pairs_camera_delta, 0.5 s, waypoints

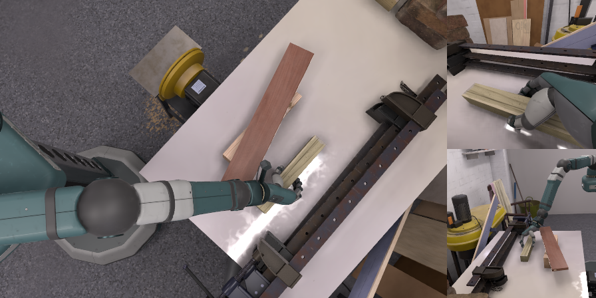R 191 80 1036, 34 -48 81, 75 66 8, 43, tips 15 17 124, 21 73 126, 4 76 126. Camera 1914, 0 -15 -99

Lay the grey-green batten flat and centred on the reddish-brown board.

position x=+0 y=-1 z=-4 rotation rx=-0.1 ry=+0.0 rz=+0.1 grip=-20 thumb thumb_x=+4 thumb_y=+40 thumb_z=-13 index index_x=-1 index_y=-25 index_z=-8 middle middle_x=+0 middle_y=-15 middle_z=-5
